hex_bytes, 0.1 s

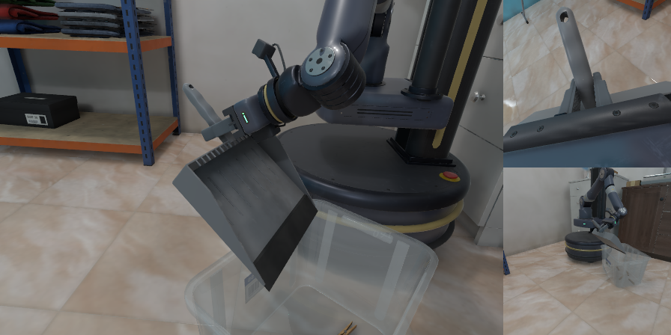R -60 177 505, -76 51 41, 47 0 88, 22. Camera 608, 1 44 90, 100 -3 0

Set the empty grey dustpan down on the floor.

85B83790F7D9728823FFF
